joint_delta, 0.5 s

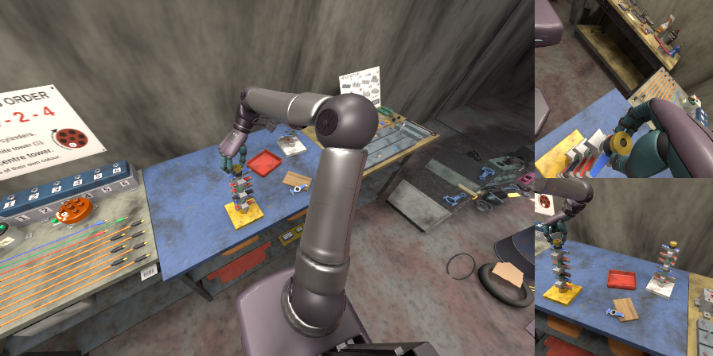R joints 28 35 39 78 13 86 -112, 505 70 1154, 1 0 -100, -47 88 0, 25, tips 15 26 124, 25 66 125, 6 67 125, -10 41 58, -21 40 53. Torso joints 755. Base. Head -19 48. Camera 18 127 1638, 63 -22 -75, -33 -94 0

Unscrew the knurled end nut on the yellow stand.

R442567530405391656355486t502521494i498488497m500490496r499503497l500501498 E500500
